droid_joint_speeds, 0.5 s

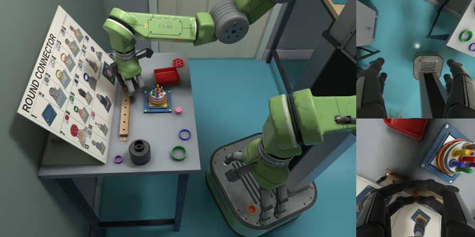R joints 12 14 17 69 136 125 23, 538 -292 38, 0 0 -100, -19 98 0, 0, tips 18 -8 130, 18 5 131, -18 10 131, -18 -10 130. L joints 1 -43 87 70 118 150 -152, 404 201 176, 0 0 -100, 0 -100 0, 126, tips 18 74 147, 18 -74 147, -18 -74 147, -18 74 147. Torso joints 752. Base. Camera 667 343 749, -26 -52 -81, -92 40 4

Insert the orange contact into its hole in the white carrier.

[-0.12, -0.55, 0.54, 0.43, -0.54, 0.76, -0.40, 1.00, 0.000, 0.000, 0.000, 0.000, 0.000, 0.000, 0.000, 0.000, 0.000, 0.000, 0.000, 0.000, 0.00, 0.00, 0.00, 0.00, 0.00, 0.00, 0.00, 0.00, 0.000, 0.000, 0.000, 0.000, 0.000, 0.000, 0.000, 0.000, 0.000, 0.000, 0.000, 0.000, 0.000, 0.000, 0.000, 0.000]
